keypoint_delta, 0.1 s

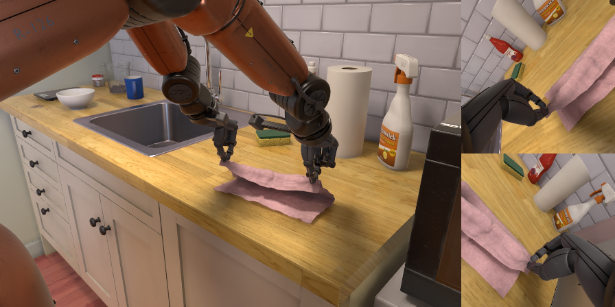R 155 308 638, 0 100 1, 61 -1 79, 0, tips 13 33 103, 14 46 104, 6 38 53, -8 36 47. L -17 308 750, 0 100 0, -60 0 -80, 0, tips 13 -34 103, 14 -46 104, 5 -38 53, -9 -36 47. Camera 385, -1 37 93, 100 2 0

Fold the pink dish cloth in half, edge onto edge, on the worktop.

R490520487497501495503501503t500505498i501495498m500500500r500499500 L490520488499501499499501499t501495498i500505498m500500500r500500500
